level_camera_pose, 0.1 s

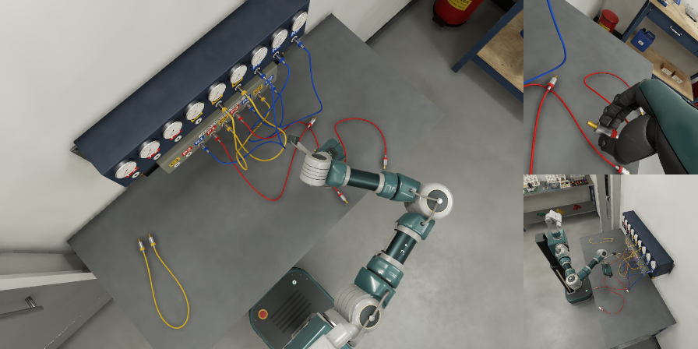R 192 1131 326, -8 99 7, 73 1 68, 10, tips 13 31 124, 24 56 125, 6 57 125, -10 43 56, -22 42 51. Base. Camera 1322, 0 97 22, 100 0 0
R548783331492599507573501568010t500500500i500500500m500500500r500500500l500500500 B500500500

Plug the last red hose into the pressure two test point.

R548783331493599507573501568000t503519493i498491497m499490495l501499501 B501563499
